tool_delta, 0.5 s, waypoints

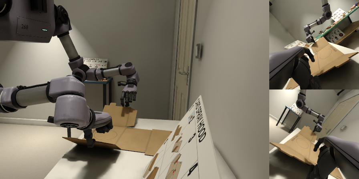R -120 301 628, 11 93 34, 28 -36 89, 28, tips 16 17 108, 24 76 110, 5 43 75, -11 40 66, -27 38 60. L -41 301 996, -4 93 -36, 12 36 92, 28, tips 15 -16 108, 24 -76 110, 5 -44 74, -11 -40 66, -27 -38 60. Base. Camera 385, 1 20 98, 100 -3 0

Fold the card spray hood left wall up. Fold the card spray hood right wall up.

R506544489496501500494t500506500i500501500m500500500r500500500l500500500 L505456489503501500492t502493499m500499500r500500500l500500500 B500500500
